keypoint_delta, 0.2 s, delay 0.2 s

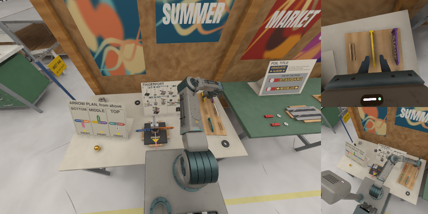R 434 760 700, 1 92 40, 100 0 -2, 30. Base. Camera 833, 0 80 61, 100 0 0

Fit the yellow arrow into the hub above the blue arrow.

R497519521498500500498500501 B500500500
